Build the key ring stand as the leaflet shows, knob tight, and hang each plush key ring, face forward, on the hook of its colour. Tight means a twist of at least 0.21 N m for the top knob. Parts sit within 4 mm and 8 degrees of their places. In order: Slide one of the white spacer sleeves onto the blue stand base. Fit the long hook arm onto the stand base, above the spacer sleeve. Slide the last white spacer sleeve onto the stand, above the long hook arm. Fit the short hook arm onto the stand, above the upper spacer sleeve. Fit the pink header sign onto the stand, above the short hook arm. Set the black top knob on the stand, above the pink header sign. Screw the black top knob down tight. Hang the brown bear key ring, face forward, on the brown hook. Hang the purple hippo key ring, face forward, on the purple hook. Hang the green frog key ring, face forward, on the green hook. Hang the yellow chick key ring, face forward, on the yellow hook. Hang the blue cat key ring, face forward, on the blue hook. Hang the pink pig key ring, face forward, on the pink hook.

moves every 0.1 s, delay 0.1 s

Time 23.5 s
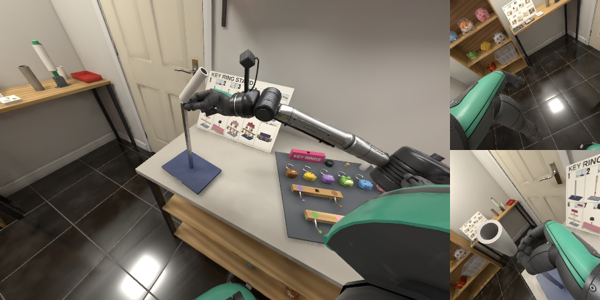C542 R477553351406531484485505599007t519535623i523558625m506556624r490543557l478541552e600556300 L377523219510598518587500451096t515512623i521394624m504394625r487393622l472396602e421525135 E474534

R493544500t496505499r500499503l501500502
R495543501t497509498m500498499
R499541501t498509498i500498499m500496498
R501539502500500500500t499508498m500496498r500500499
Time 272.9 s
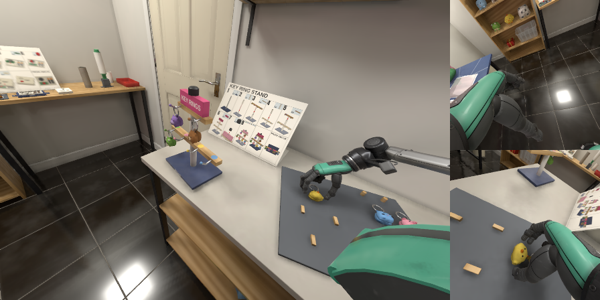C534 R593596340491597476406500535058t515510624i524583625m506584625r490541566l478539560e622522267 L383524200508598518591500458096t515512623i521394624m504394625r487393622l472396602e441523122 E469523

R500500500
hold
Rt500503500i500497500m500498500
Rt500509500i500491500m500492500
Rt500512500i500488500m500488500
Rt500511500i500488500m500488500
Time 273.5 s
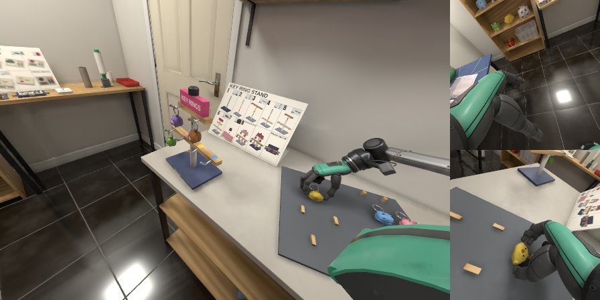C534 R593596340491597476406500535044t515517624i524576625m506577625r490541566l478539560e622522267 L383524200508598518591500458096t515512623i521394624m504394625r487393622l472396602e441523122 E469523

Rt500506500i500495500m500488500
Rt501501500i499499500m500502500
Rt502505499i499497499m500503499r500500497l501500498
hold
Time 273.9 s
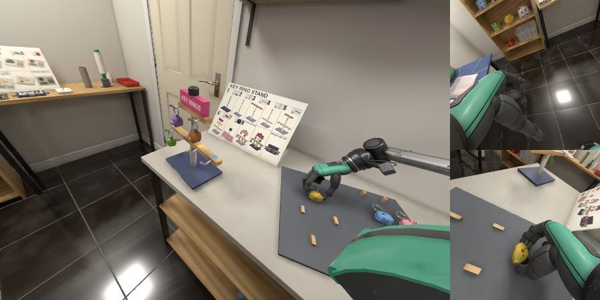C534 R593596340491597476406500535040t515518625i524574626m506572625r490541566l478539559e622522267 L383524200508598518591500458096t515512623i521394624m504394625r487393622l472396602e441523122 E469523

R500498500t501509499i500493499m500497500r500500497l501500497
R499488500t500508499m500497500r500500497l501500497
R496477499500498500500t500507499
R483475494499493499500i499493499r500500497l500500498
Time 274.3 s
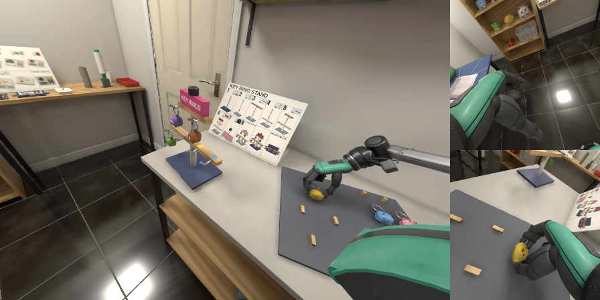C534 R592591339492597476406500534037t514520624i525574626m506570624r490540562l479539556e622522266 L383524200508598518591500458096t515512623i521394624m504394625r487393622l472396602e441523122 E469523

R468478489498487497500r500500497l500500498
R454483485498481496500
R445487482497478496500
R441489481497477496500r500501499l500501499
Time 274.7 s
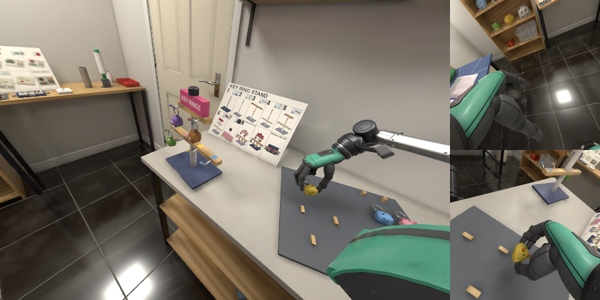C534 R578584334502596473401505514036t514521624i524573626m506570624r490540559l479539554e621521267 L383524200508598518591500458096t515512623i521394624m504394625r487393622l472396602e441523122 E469523

R441489481498478495500
R441490481501482493500
R440492482504485491500t502507499i499493499m500499500r500501499l500501499
R439495482507489489500
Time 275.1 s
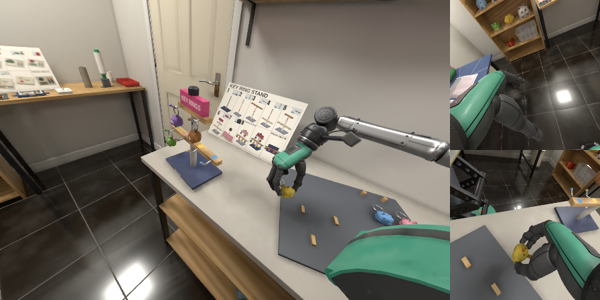C534 R553579326519595476403516484035t514521624i524573626m506570624r490541558l478540553e619525277 L383524200508598518591500458096t515512623i521394624m504394625r487393622l472396602e441523122 E469523

R439497484511493487500
R439499485515498486500
R440501486519502485500e453538552
R442503488521504485500e440534551
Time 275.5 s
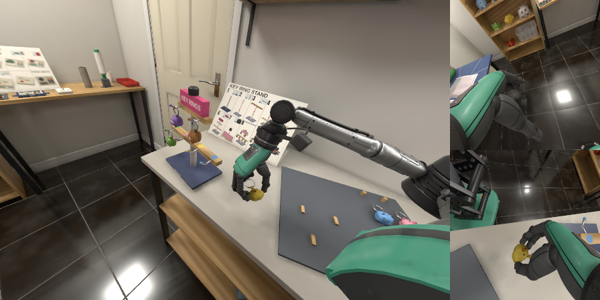C534 R524579319543590499411542483034t515521624i524572626m506569624r490542558l478541552e602542302 L383524200508598518591500458096t515512623i521394624m504394625r487393622l472396602e441523122 E469523

R443502490523506486500e428527547
R442501489524507490500e425510539
R440499488524507493500e425488532
R440495488524506498500e427469522
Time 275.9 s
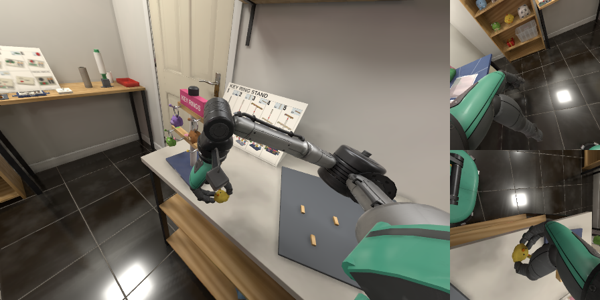C534 R500578315558578523419558509034t515522624i524572626m506569624r490542558l478541552e571547319 L383524200508598518591500458096t515512623i521394624m504394625r487393622l472396602e441523122 E469523

R441492489524505502500e434458513
R443489490523504509500e442451503
R446487492522503513500e452450496
R454488500522503514500t500506499m500499500e460465492
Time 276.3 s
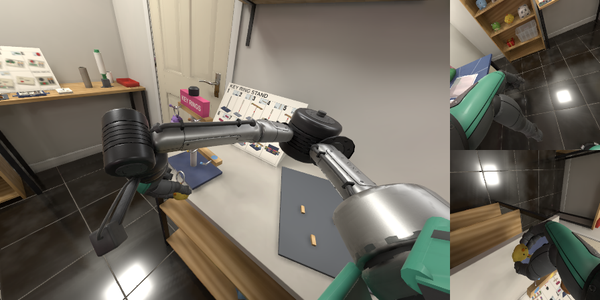C534 R478574311555572543416545531033t515522624i524572626m506569624r490542558l478541552e550533322 L383524200508598518591500458096t515512623i521394624m504394625r487393622l472396602e441523122 E469523

R464492510523505513500e467483492
R478500524523508510500e477493494
R492507538523510505500
R505512548522512501500
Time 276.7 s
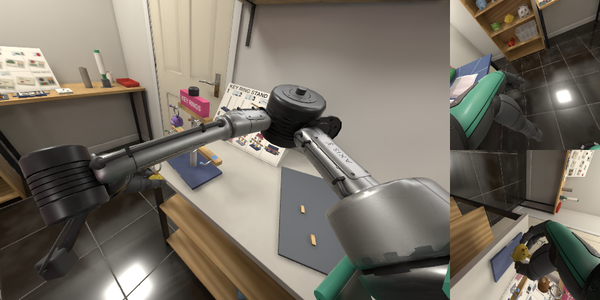C534 R464572321550559564416515552033t515522624i524571625m506568624r490542558l478541552e533522319 L383524200508598518591500458096t515512623i521394624m504394625r487393622l472396602e441523122 E469523

R515516552520514498500
R520517548516514497500
R520515541512512496500
R516512531508508496500e501504501
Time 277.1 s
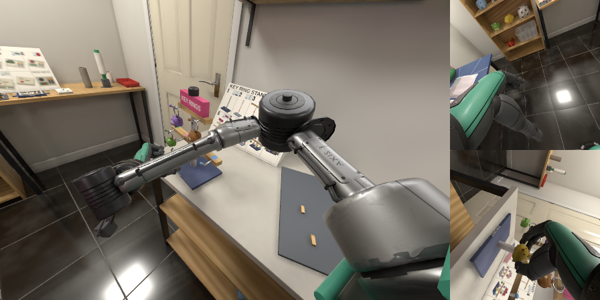C534 R471577340564541565428502570033t515522624i524571625m506568624r490542558l478541552e532526319 L383524200508598518591500458096t515512623i521394624m504394625r487393622l472396602e441523122 E469523

R511508521505505497500
R506504510503503499500
Rt500504500
Rt500503500i500496499m500501500r500500501l501500501
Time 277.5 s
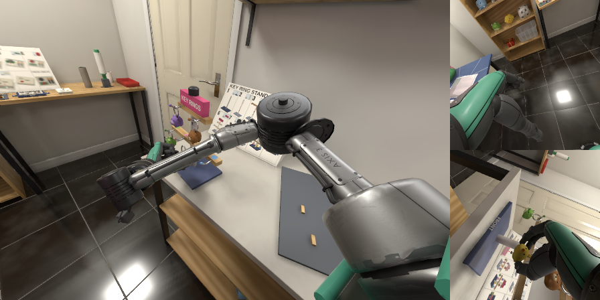C534 R474579346569536564432499573033t515522624i524571625m506568624r490542558l478541552e532526319 L383524200508598518591500458096t515512623i521394624m504394625r487393622l472396602e441523122 E469523

R500500500r500500502l501499502
hold
R501501500501500498500
R501502499503499497500
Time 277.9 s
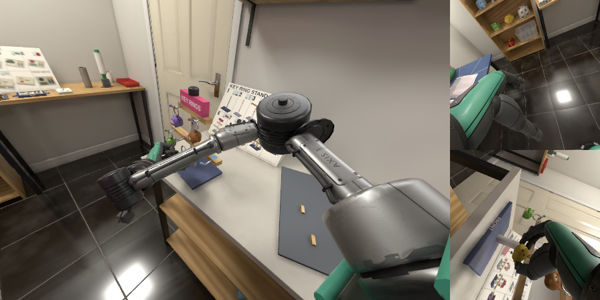C534 R474579346569535564432500573033t514521624i524571625m506569624r490542560l479540554e532527319 L383524200508598518591500458096t515512623i521394624m504394625r487393622l472396602e441523122 E469523

R503503500504499496500
R505503502504500497500
R508504505502500498500
R509504507
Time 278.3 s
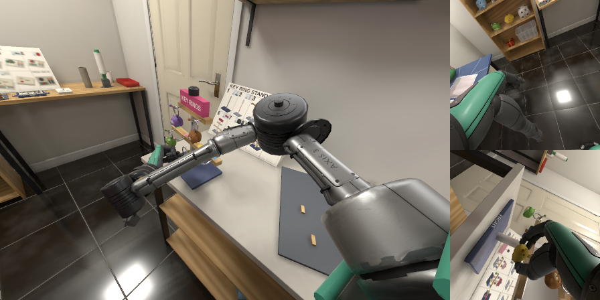C534 R476581347570528566431499573034t514521624i524571625m506569624r490542560l479540554e532527319 L383524200508598518591500458096t515512623i521394624m504394625r487393622l472396602e441523122 E469523

R508505506
R505507505
R504507504
R504507504
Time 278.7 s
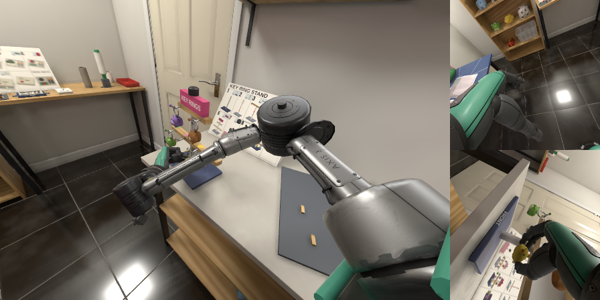C534 R478583350570528566431499573034t514521624i524571625m506569624r490542560l479540554e534528320 L383524200508598518591500458096t515512623i521394624m504394625r487393622l472396602e441523122 E469523

R505507504
R505506504
R503505502
Rt503505499r500500501l500500501
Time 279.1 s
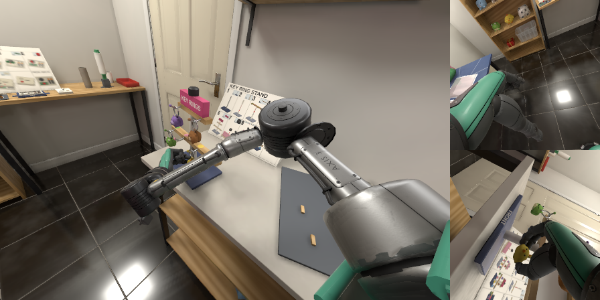C534 R480586351570528566431499573034t512521624i524571625m506569624r490542560l479540554e535530320 L383524200508598518591500458096t515512623i521394624m504394625r487393622l472396602e441523122 E469523

Rt504505499m500499500
Rt505506499
Rt503505500r500500499l500500499
Rt501502500i500499500m500499500r500500499
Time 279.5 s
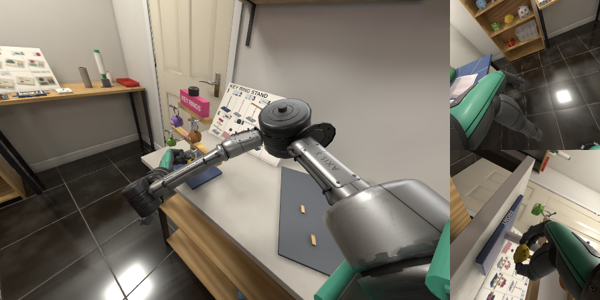C534 R480586351570528566431499573035t513521624i524571625m506570625r490542561l478540555e535530320 L383524200508598518591500458096t515512623i521394624m504394625r487393622l472396602e441523122 E469523

Rt500499500i500501500m500501500l500500499
Rt500499500m500502500l500500501
Rt500499500i500501500m500503500l500500501
Rt500498500i500502500m500503500
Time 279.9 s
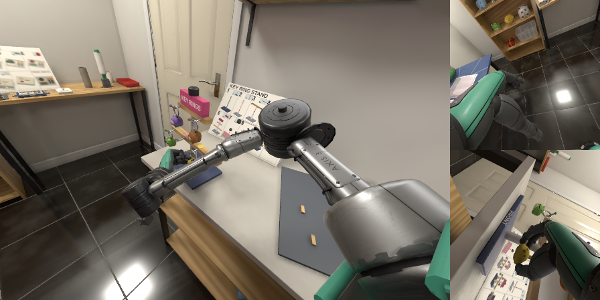C534 R480586351570528566431499573038t512519624i524573625m506571625r490541560l478540554e535530320 L383524200508598518591500458096t515512623i521394624m504394625r487393622l472396602e441523122 E469523

Rt501495500i500506500m500506500r500500501
Rt502491500i499510500m500510500r500500502l501499502
Rt502493500m500509500l501499503
Rt502496500r500500502l501499504
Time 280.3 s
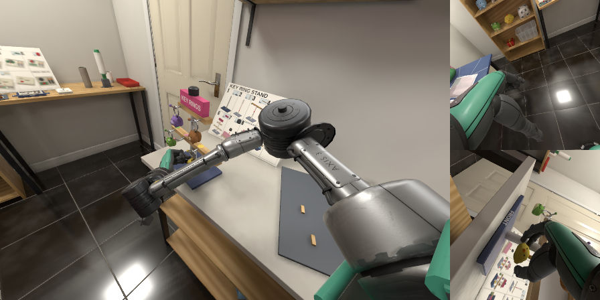C534 R480586351570528566431499573055t513511624i524582625m506581625r490541561l479539556e535530320 L383524200508598518591500458096t515512623i521394624m504394625r487393622l472396602e441523122 E469523

Ri500501500r500500502l500500502
Rl500500502
R499499499500499500500r499500502
R493496493500495500500
R487494487499491500500r500500502e499491499
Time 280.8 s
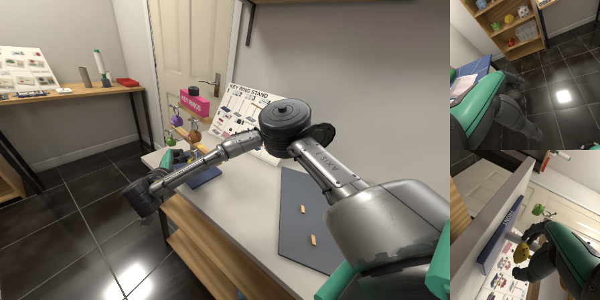C534 R479586351569528567430499572058t515510624i524583625m506583625r490541564l479539559e535529320 L383524200508598518591500458096t515512623i521394624m504394625r487393622l472396602e441523122 E469523

R484494485493492498500r500499501e496490498
R484495487487496496500r500499501
R486495491481501495500r500499501
R490493494477504496500
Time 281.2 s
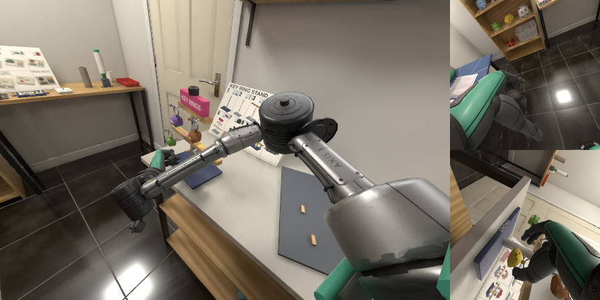C534 R473584345564535569424511564058t515510624i524583625m506583625r490540565l479539560e533526319 L383524200508598518591500458096t515512623i521394624m504394625r487393622l472396602e441523122 E469523

R497486491475500502500
R503478485476494509500
R508473482479491514500
R510472481480490516500e550491501
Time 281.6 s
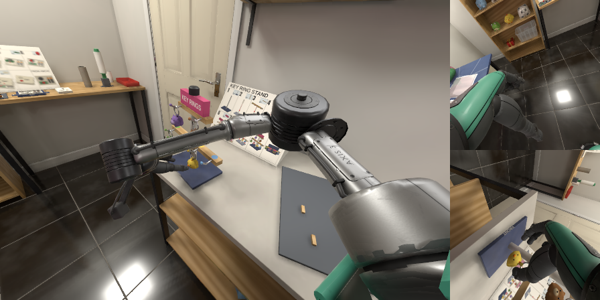C534 R472578339559560554421529554058t515510624i524583625m506583625r490540566l479539560e546524321 L383524200509598518591500458096t515512623i521394624m504394625r487393622l472396602e441523122 E469523

R513473480480489517500
R516475480480490517500
R523482481478492515500
R529486483476493512500
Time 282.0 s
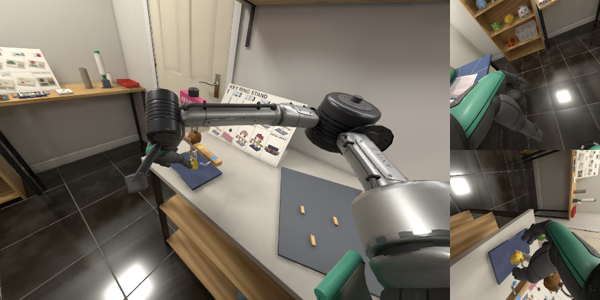C534 R476568330534585540408521533058t515510624i524583625m506583625r490540566l479539560e569525319 L383524200509598518591500458096t515512623i521394624m504394625r487393622l472396602e441524122 E469523

R534491484474494509500
R538496484473495506500
R542501484473495503500
R545505486472496501500
